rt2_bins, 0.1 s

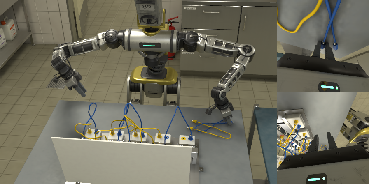R 379 -320 201, -9 47 -88, -98 -18 1, 28. L 313 447 15, -8 36 -93, -98 -22 0, 15. Base. Camera 1820 221 1240, -81 -14 -57, -15 99 -4

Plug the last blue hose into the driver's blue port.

0 128 128 128 128 128 128 190 128 128 132 128 128 128 254 128 128 128
